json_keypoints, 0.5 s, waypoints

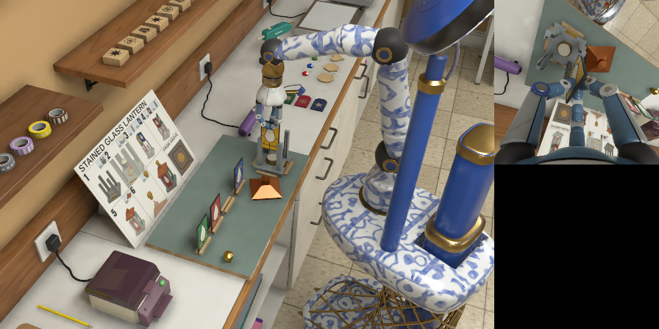R 420 142 216, -1 2 -100, -39 92 2, 0, tips 0 -9 145, 5 4 145, -4 4 145. Base. Camera -512 1144 1230, 54 -53 -65, -69 -72 0
{"arm": {"points": [421.8, 139.5, 336.2, 424.1, 132.9, 216.0, 416.3, 151.3, 216.5], "thumb": [0.0, -8.9, 145.3], "index": [5.2, 4.2, 144.9], "middle": [-4.1, 4.3, 145.3]}, "base": [0.0, 0.0, 0.000]}

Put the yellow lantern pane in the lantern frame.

{"arm": {"points": [422.0, 139.6, 259.1, 434.6, 108.9, 138.4, 407.1, 174.3, 139.8], "thumb": [0.0, 25.0, 118.3], "index": [-32.6, -19.1, 101.0], "middle": [32.7, -18.8, 99.5]}, "base": [0.1, 0.3, 0.000]}
